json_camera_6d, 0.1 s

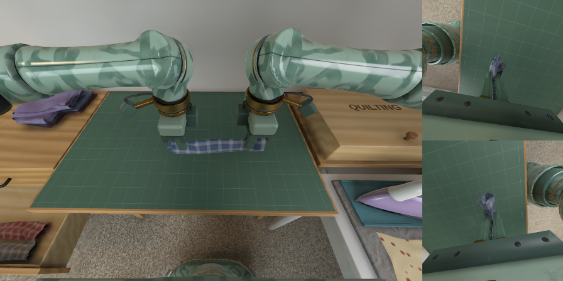R 100 4 412, -1 62 79, -1 79 -62, 5. L -75 8 412, 0 62 78, 1 -78 62, 5. Base. Head 0 52. Camera 1284, 0 -62 -78
{"right": {"position": [0.100, 0.004, 0.412], "rotation": [1.000, 0.010, -0.001, -0.009, 0.787, -0.617], "gripper": 0.005}, "left": {"position": [-0.075, 0.008, 0.412], "rotation": [-1.000, -0.007, 0.006, 0.009, -0.781, 0.624], "gripper": 0.005}, "base": [0.000, 0.000, 0.000], "head": [0.002, 0.901]}

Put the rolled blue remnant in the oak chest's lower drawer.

{"right": {"position": [0.099, 0.004, 0.411], "rotation": [1.000, 0.008, -0.003, -0.008, 0.787, -0.617], "gripper": 0.000}, "left": {"position": [-0.076, 0.008, 0.412], "rotation": [-1.000, -0.007, 0.006, 0.009, -0.781, 0.624], "gripper": 0.000}, "base": [-0.010, 0.035, -0.001], "head": [0.002, 0.902]}
